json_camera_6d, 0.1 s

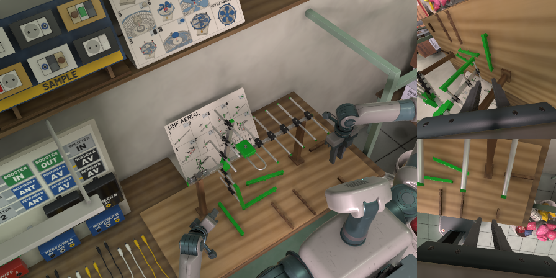R 521 78 1764, 7 63 77, 84 -45 29, 30. L 14 305 1724, 28 -23 93, -61 71 36, 32. Base. Camera 1666, -6 -64 -77
{"right": {"position": [0.521, 0.078, 1.764], "rotation": [-0.530, -0.631, 0.566, 0.845, -0.448, 0.293], "gripper": 0.030}, "left": {"position": [0.014, 0.305, 1.724], "rotation": [0.739, 0.671, -0.059, -0.612, 0.706, 0.356], "gripper": 0.032}, "base": [0.000, 0.000, 0.000]}

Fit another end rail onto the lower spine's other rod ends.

{"right": {"position": [0.522, 0.078, 1.764], "rotation": [-0.530, -0.631, 0.566, 0.845, -0.448, 0.292], "gripper": 0.030}, "left": {"position": [0.034, 0.307, 1.767], "rotation": [0.677, 0.736, 0.008, -0.725, 0.664, 0.182], "gripper": 0.032}, "base": [0.000, 0.000, 0.000]}
